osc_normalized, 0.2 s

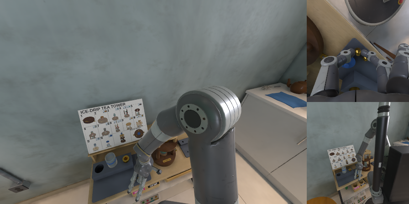R 304 252 41, -5 2 -100, -91 41 5, 16, tips 0 -20 176, 30 116 164, 0 19 178, -30 112 168. Base. Camera 28 167 810, 81 9 -58, 12 -99 0

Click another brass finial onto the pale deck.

[0.002, -0.004, 0.189, 0.001, -0.013, -0.068, 0.99, 0.000, 0.007, -0.004, 0.000, -0.022, 0.011, 0.000, -0.008, -0.003, 0.000, -0.015, 0.019, 0.000, 0.000, 0.000]
